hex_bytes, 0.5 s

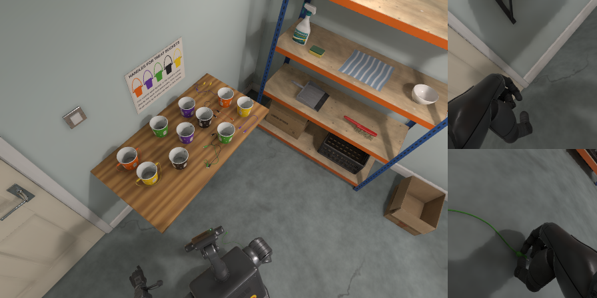R 338 2141 330, -7 99 -9, 59 11 80, 0, tips 18 36 106, 19 56 108, 7 44 67, -10 41 60, -22 40 54. L -371 1696 141, -9 99 15, 52 17 -84, 12, tips 17 -28 107, 18 -66 108, 7 -44 74, -10 -40 66, -22 -39 60. Base. Camera 2143, 6 85 52, 100 -7 0

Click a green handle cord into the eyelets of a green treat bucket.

8637B14A97FD7FA7E7FFB80B82A7E58157C37DD8008008008058007F3800800800800800800800800800E02800800800800800800800800800800800800800800800800800800
